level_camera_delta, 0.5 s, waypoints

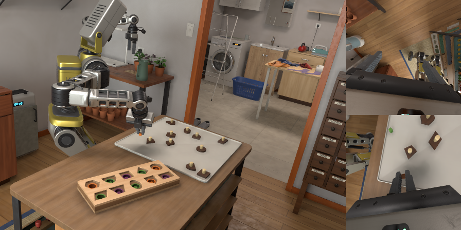R -69 595 1271, 6 88 47, 99 0 -13, 12. L -238 401 2145, 0 100 0, 37 0 -93, 110. Base. Camera 690, 5 36 93, 99 -13 0

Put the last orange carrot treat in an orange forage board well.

R469501316499534501488 L500500500 B500500500
